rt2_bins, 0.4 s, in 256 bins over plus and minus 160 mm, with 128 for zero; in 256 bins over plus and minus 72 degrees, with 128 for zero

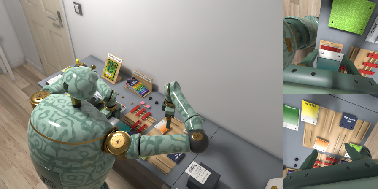R 453 -304 158, -1 -1 -100, -94 -35 1, 88. L 338 0 67, 1 0 -100, 99 -16 1, 80. Base. Camera -339 -621 1096, 63 39 -67, 53 -85 0

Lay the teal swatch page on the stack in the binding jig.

0 128 128 128 128 128 128 52 128 128 121 128 128 128 82 128 128 128
